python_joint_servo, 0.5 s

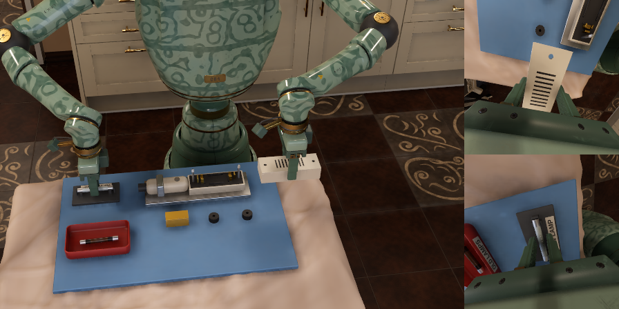R joints 49 64 -72 107 88 -86 -20, 387 -343 811, 0 -1 -100, -100 2 0, 21. L joints 84 30 -93 91 110 -97 0, 496 136 917, -1 -1 -100, -100 2 1, 56. Torso joints 355. Base. Camera 1635 -178 1949, -75 11 -65, 15 99 0
right.servo_j([0.848, 1.117, -1.257, 1.862, 1.528, -1.493, -0.352])
right.gripper.move(0.021)
left.servo_j([1.470, 0.525, -1.625, 1.582, 1.913, -1.698, 0.003])
left.gripper.move(0.056)
torso.move(0.355)
base.move(0.000, 0.000, 0.000)

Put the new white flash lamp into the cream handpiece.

right.servo_j([0.872, 1.135, -1.251, 1.896, 1.564, -1.530, -0.330])
right.gripper.move(0.008)
left.servo_j([1.471, 0.526, -1.625, 1.584, 1.913, -1.698, 0.004])
left.gripper.move(0.051)
